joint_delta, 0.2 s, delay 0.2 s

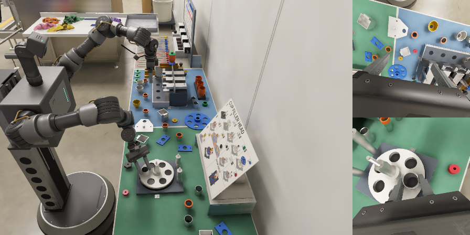R joints 109 0 -140 104 -74 -10 63, 565 -241 865, 38 -52 -76, -80 -59 0, 39. L joints 134 18 -133 74 -78 46 134, 592 280 1123, 0 0 -100, 0 100 0, 110. Torso joints 673. Base. Camera 659 -1023 1869, 6 77 -64, 100 -5 3

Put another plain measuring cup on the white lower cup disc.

R529512514517494519491513 L501501501503500499502500 B500500500
